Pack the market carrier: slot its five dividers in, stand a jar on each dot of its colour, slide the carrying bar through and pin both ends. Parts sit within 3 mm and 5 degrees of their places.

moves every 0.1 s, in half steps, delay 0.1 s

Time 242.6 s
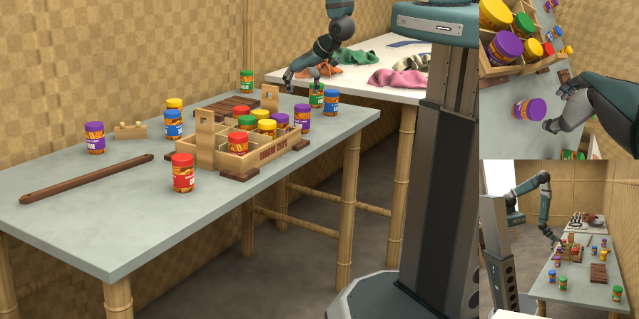C522 R549607662509594533403500525061t515509624i521584625m504585625e567468646

R502526501
hold
hold
hold
hold
R499516502
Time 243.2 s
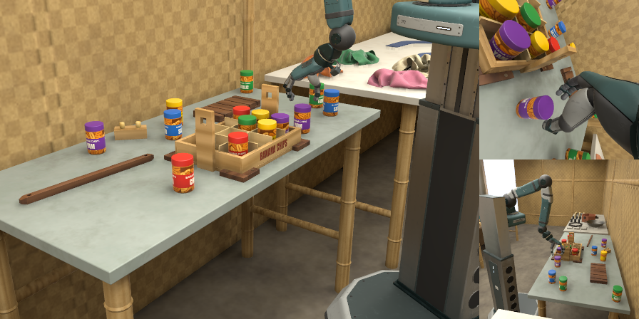C522 R549610662509594533403500525061t515509624i521584625m504585625e566472647

R500532500
R500540500
R498536499
R500522500
hold
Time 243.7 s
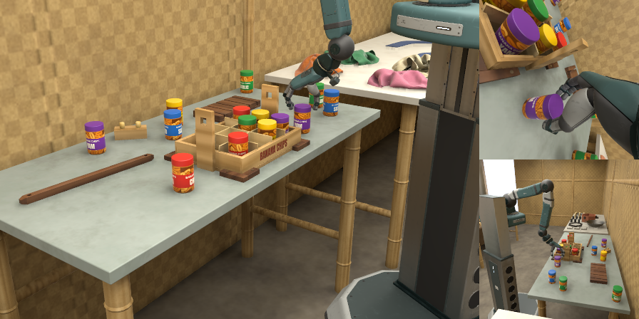C522 R549618662509594533403500525061t515509624i521584625m504585625e563480650

hold
hold
Rt500506500i500495500m500495500
hold
Rt500506500i500495500m500495500
Rt500504500i500495500m500495500
